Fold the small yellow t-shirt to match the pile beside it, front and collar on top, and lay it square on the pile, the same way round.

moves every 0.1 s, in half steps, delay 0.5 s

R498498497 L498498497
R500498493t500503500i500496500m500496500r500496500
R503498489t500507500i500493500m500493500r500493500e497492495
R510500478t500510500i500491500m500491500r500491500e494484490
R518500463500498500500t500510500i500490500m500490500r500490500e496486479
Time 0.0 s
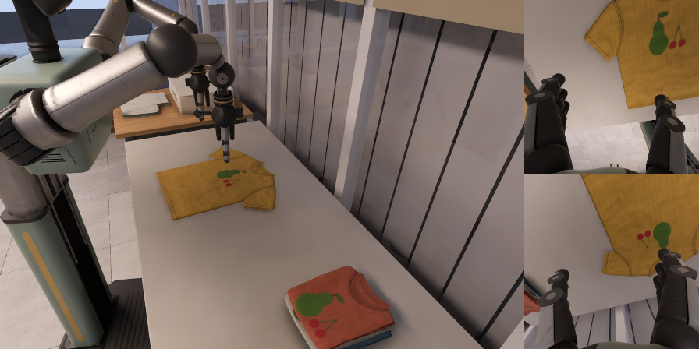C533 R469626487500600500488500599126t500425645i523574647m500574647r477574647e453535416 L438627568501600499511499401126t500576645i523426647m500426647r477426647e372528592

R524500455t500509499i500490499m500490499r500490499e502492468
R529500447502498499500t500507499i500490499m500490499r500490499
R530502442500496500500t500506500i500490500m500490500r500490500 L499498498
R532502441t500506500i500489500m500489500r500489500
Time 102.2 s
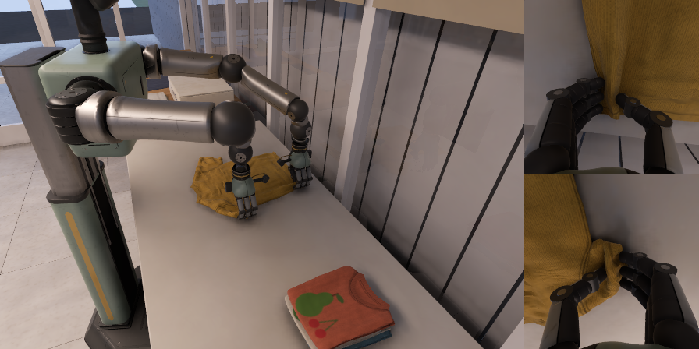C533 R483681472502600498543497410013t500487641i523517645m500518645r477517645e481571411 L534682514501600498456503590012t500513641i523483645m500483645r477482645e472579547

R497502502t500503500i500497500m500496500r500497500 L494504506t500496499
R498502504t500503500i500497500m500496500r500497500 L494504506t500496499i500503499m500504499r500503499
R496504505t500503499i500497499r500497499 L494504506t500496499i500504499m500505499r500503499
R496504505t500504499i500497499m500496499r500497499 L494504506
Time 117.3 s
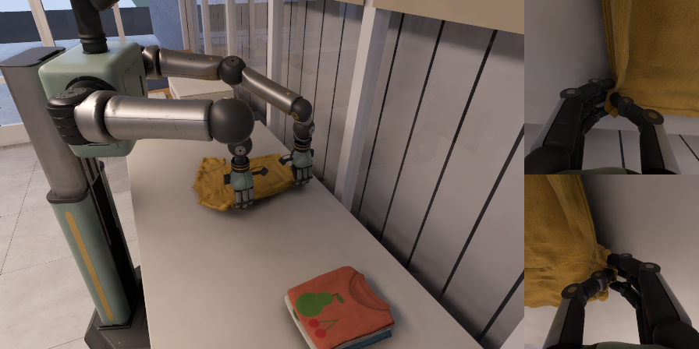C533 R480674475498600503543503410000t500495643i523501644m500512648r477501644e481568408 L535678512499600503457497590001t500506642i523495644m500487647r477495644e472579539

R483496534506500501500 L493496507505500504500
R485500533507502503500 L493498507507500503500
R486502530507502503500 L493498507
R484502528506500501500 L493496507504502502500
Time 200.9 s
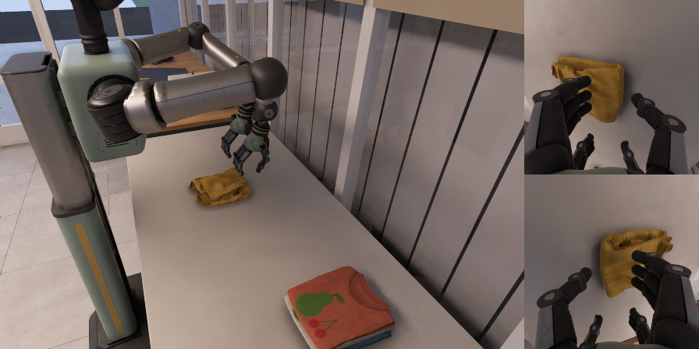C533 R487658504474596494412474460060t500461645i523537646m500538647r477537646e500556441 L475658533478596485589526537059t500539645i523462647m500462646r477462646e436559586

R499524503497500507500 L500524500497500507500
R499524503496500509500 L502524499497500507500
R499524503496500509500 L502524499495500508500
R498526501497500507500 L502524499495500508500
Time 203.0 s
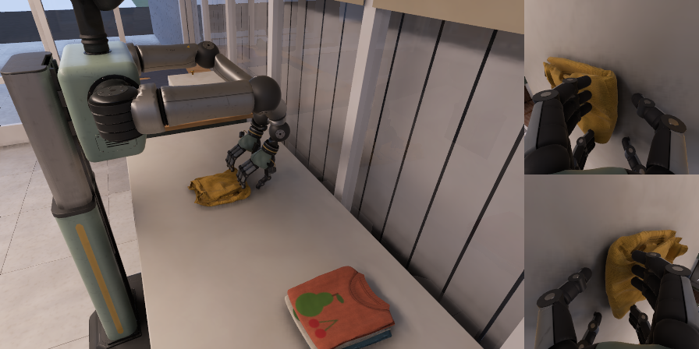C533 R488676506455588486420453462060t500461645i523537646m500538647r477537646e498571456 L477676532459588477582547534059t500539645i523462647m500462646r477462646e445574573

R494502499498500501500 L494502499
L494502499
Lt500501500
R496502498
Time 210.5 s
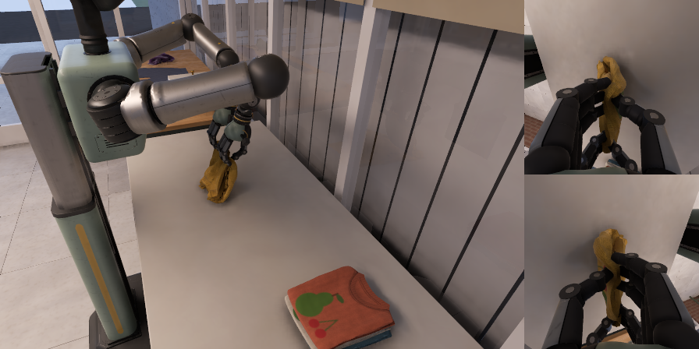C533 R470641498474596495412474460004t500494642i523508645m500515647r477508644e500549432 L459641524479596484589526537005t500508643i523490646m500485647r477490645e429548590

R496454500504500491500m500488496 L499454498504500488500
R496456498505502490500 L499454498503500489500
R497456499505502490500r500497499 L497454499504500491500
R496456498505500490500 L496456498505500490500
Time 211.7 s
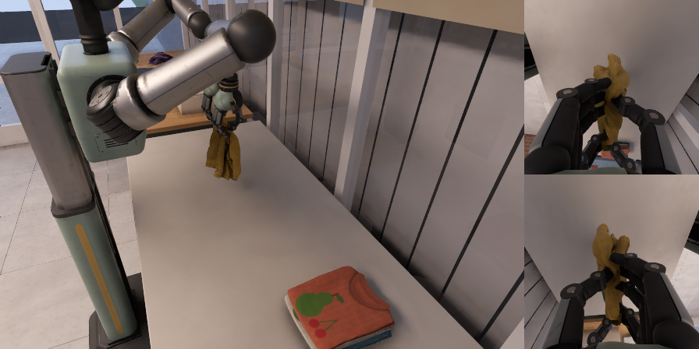C533 R470616498495600505409497460004t500495643i523507644m500516647r477506645e491528423 L459616524501600493592502540005t500508643i523491645m500485647r477491645e416525589

L497498499
hold
hold
hold
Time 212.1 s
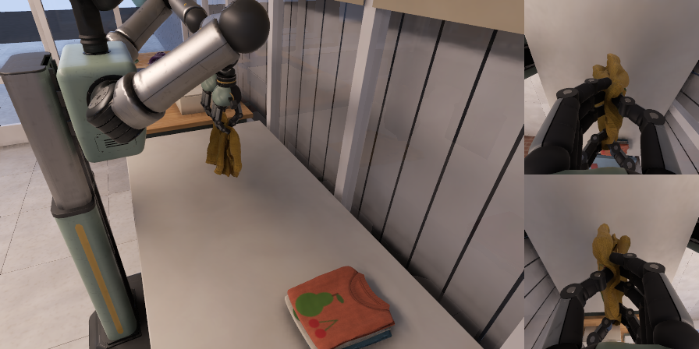C533 R470613498498600506408501460004t500495643i523506644m500516647r477506645e488524423 L459613524502600494592500540005t500508643i523491645m500485647r477491645e415524589

hold
hold
hold
hold
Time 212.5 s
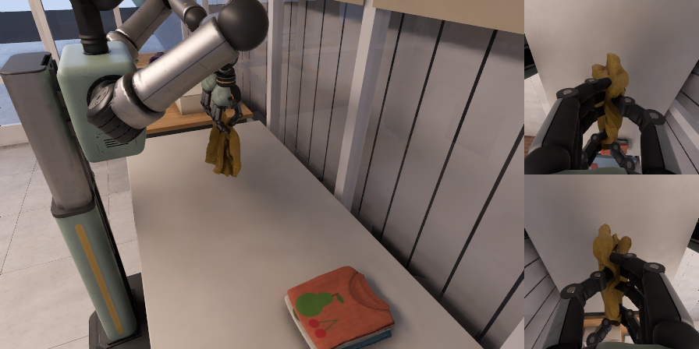C533 R470613498498600506408500460004t500495643i523506644m500516647r477506645e488523423 L459613524502600494592500540005t500508643i523491645m500485647r477491645e415524589

hold
hold
hold
hold
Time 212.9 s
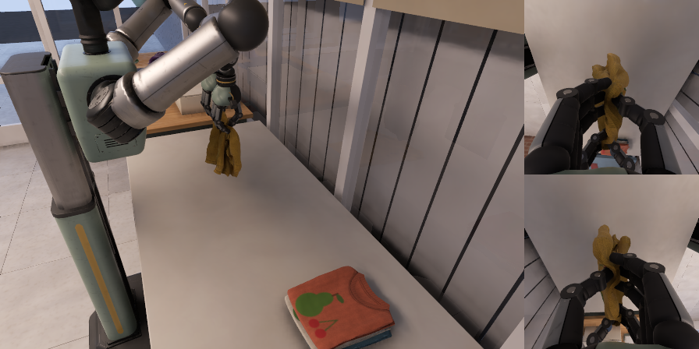C533 R470613498498600506408500460004t500495643i523506644m500516647r477506645e488523423 L459613524502600494592500540005t500508643i523491645m500485647r477491645e415524589

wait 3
B500497498
B501489494
B502478488
L504498491502500499500 B503469482
B503460477
B503452473
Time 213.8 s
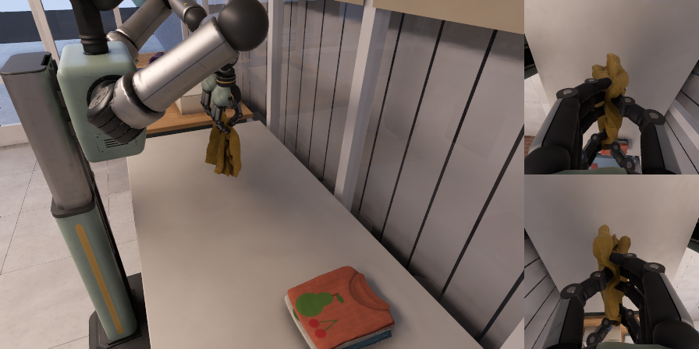C533 R470613498498600506408500460004t500495643i523506644m500516647r477506645e488523422 L459613523502600493592500539005t500508643i523491645m500485647r477491645e415524588

R498498497 B503445470
B504441466
L496498498 B504437464
B504433461
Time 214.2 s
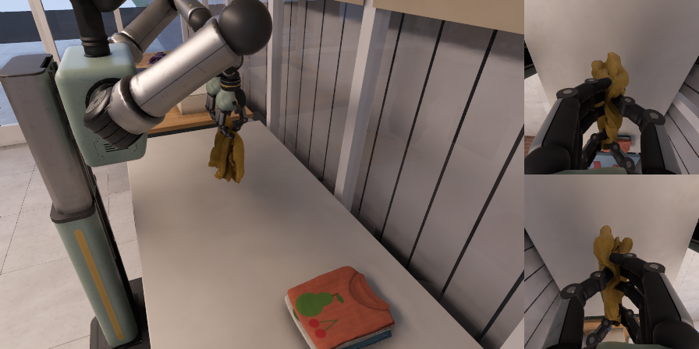C533 R477613482498600506406500465004t500495643i523506644m500516647r477506645e491524405 L468613509503600494594500535005t500508643i523491645m500485647r477491645e427524575

B504432461
B504432461
B504434463
B504436463
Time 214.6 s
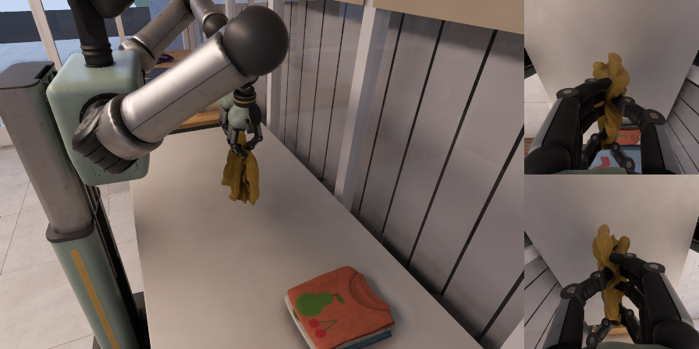C533 R489613449499600506403500474003t500495643i523506644m500516647r477506645e496523371 L482613476502600493597500525005t500508643i523491645m500485647r477491645e448524546

B503441466
B503446469
B503451472
Lt500490496 B503460477
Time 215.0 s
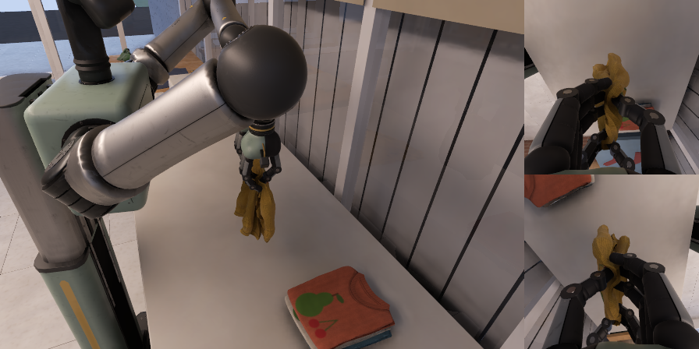C533 R499613408499600507401500486003t500495643i523506644m500516647r477506645e496523331 L495613436501600494599500514005t500508643i523491645m500485647r477491645e470524510

B503468481
B502477487
Lt500490495m500510496r500504499 B501487492
hold
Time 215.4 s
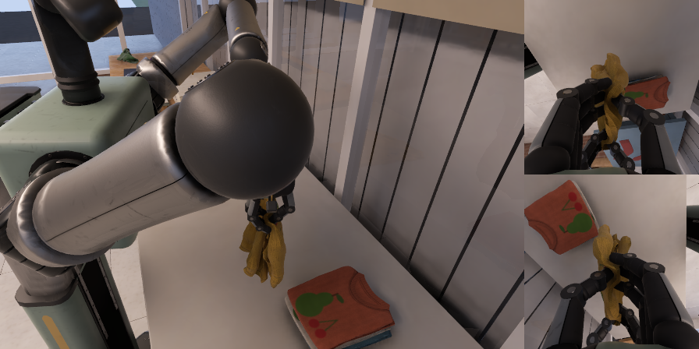C533 R503613375500600507400500495003t500495643i523506644m500516647r477506645e493523298 L502613403500600494600500504005t500508643i523491645m500485647r477491645e484524479

hold
hold
hold
hold
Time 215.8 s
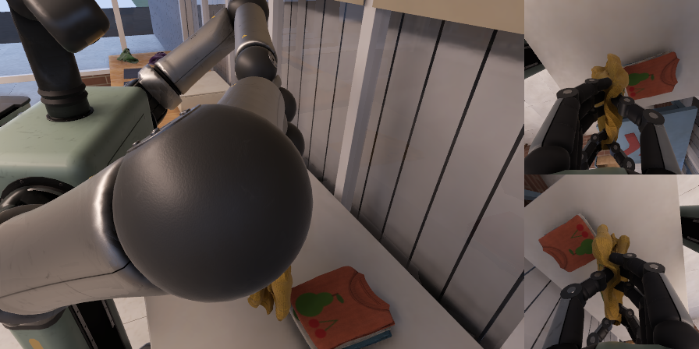C533 R504613360500600507400500500003t500495643i523506644m500516647r477506645e490523284 L504613388500600494600500500005t500508643i523491645m500485647r477491645e489524466

hold
hold
hold
hold
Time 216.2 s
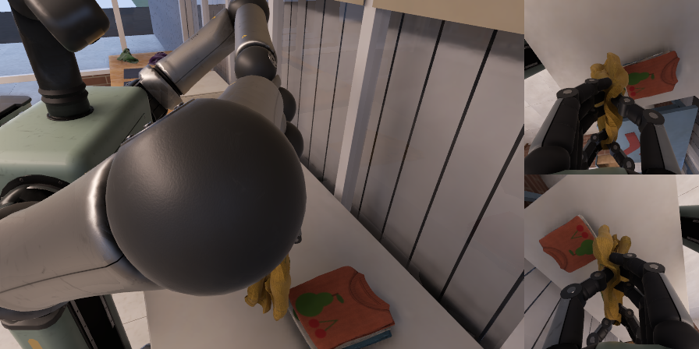C533 R504613361500600506400500500003t500495643i523506644m500516647r477506645e490523284 L504613389500600493600500500005t500508643i523491645m500485647r477491645e489524465

hold
hold
R502498499 L500498500
R506498499500498500500 L504498500500498500500
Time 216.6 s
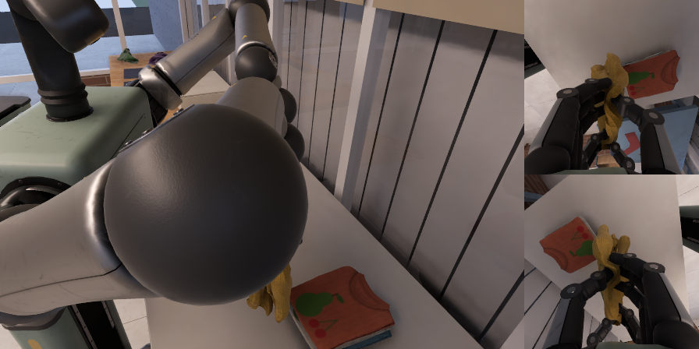C533 R504613360500600507400500500003t500495643i523506644m500516647r477506645e490523284 L504613388500600493600500500005t500508643i523491645m500485647r477491645e489524465

R513498502500496500500 L510498501500496500500
R520496502500494500500 L515496502500494500500
R531496500499494498500 L523496503499492498500
R538496500501492497500 L529496501501492497500
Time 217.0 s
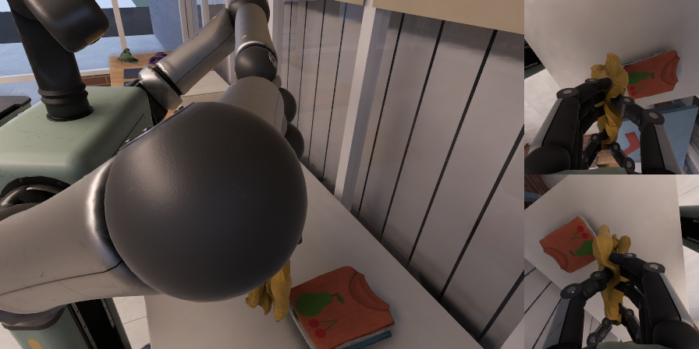C533 R504613360500600507400500500003t500495643i523506644m500516647r477506645e490523284 L504613388500600493600500500005t500508643i523491645m500485647r477491645e489524465

R544496503501490497500 L534496502501490497500
R549494503501490497500 L539494502501490497500
R551496504500490496500 L540496504501490497500
R551496504500490496500 L540496504501488497500
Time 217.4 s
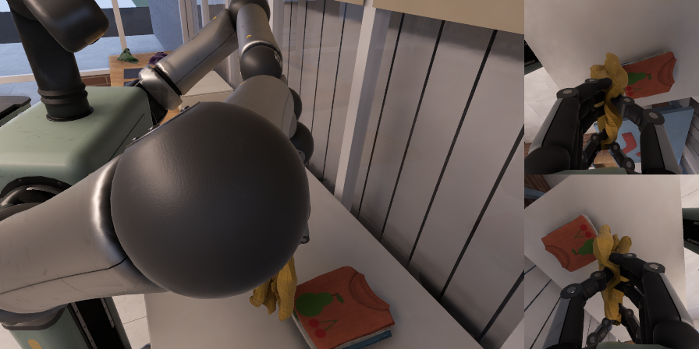C533 R509613361500600506400500496003t500495643i523506644m500516647r477506645e491524285 L508613389501600493600500504005t500508643i523491645m500485647r477491645e490524465

R550496505500490496500e506496522 L540496504500488496500
R550496505501490497500e507498524 L541496505500490496500
R550496505501490494500e509502523 L541498505500490496500e503498486
R551498506501490494500e510504524 L540498504501490494500e500488481
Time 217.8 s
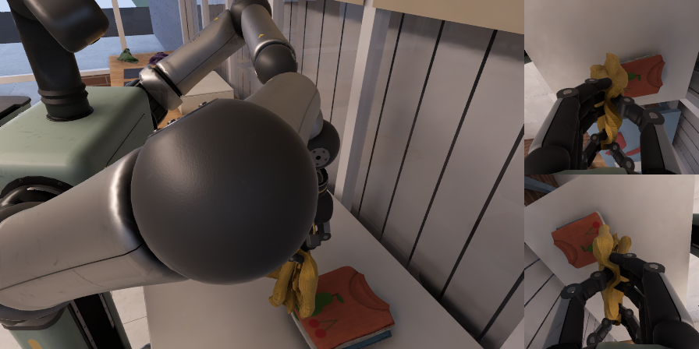C533 R522612361502600507401503487003t500495643i523506644m500516647r477506645e492524288 L518612389503600494599498513005t500508643i523491645m500485647r477491645e491525463

R551498506501492494500e511504526 L540498504501490494500e497482476
R550498505501492494500e511504526 L543498504501492494500e501490478
R548498506502492496500 L543498504501492494500e507500481
R550498505501492497500 L543498504500492496500e510506482
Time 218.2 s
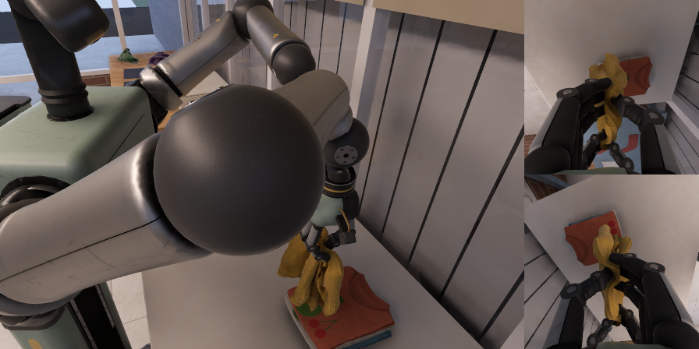C533 R532612362503600507402504480003t500495643i523506644m500516647r477506645e494524293 L527612390506600494598496520005t500508643i523491645m500485647r477491645e492525462

R551500506501492494500 L542500507501492497500
R550500509501494494500 L542500507501492494500
R547500508501494494500 L542500507501492494500
R548502510500494493500 L543502509501492494500
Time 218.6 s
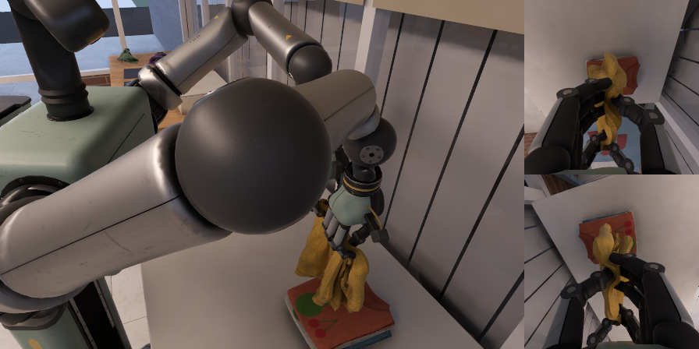C533 R543611364505599509404507474003t500495643i523506644m500516647r477506645e496524298 L536611391509599496596492526005t500508643i523491645m500485647r477491645e492523457

R550506512502494492500 L542506512503492493500
R548508513503494493500 L542508512503494493500
R548508513503496493500 L543508513502494492500
R549508515503496493500 L543508513502494492500
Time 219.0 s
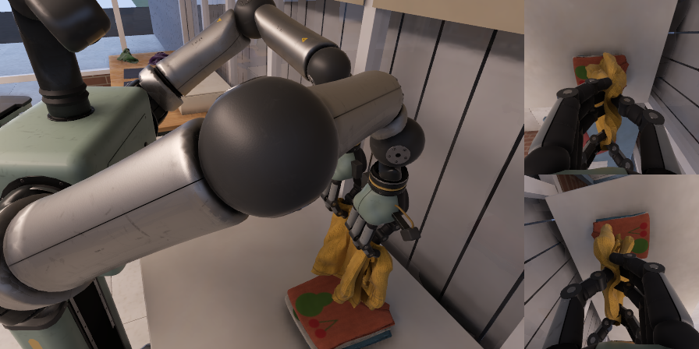C533 R555612366508599510405510469003t500495643i523506644m500516647r477506645e498526304 L546612392512599497594489532005t500508643i523491645m500485647r477491645e494524454

R544508515503496493500 L539508514503494493500
R538508512502496492500 L533508512503496493500
R530508510 L527508509501496494500
R521504508502498496500 L520504506
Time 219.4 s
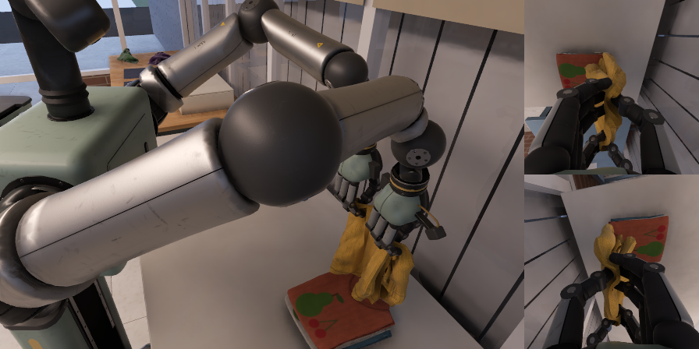C533 R568614369512599512408516465003t500495643i523506644m500516647r477506645e501530310 L558614395517598499591484537005t500508643i523491645m500485647r477491645e496526451

R515502505502498496500 L513502506501498497500
R507500500 L505500504
R500498500 L501500502
hold
